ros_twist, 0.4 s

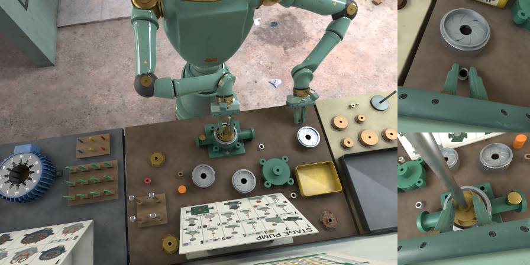R 532 4 105, 71 -2 -70, -3 -100 0, 34. L 498 357 18, 71 0 -71, 0 -100 0, 20. Base. Camera 896 -145 1078, -36 3 -93, 14 99 -2

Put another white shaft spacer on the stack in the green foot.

right_twist: {linear: {x: -0.072, y: -0.036, z: 0.061}, angular: {x: 0.00, y: 0.00, z: -0.01}}
right_gripper: {position: 0.034}
left_twist: {linear: {x: 0.004, y: -0.052, z: 0.139}, angular: {x: 0.00, y: 0.01, z: -0.04}}
left_gripper: {position: 0.000}
cmd_vel: {linear: {x: 0.000, y: 0.000}, angular: {z: 0.000}}
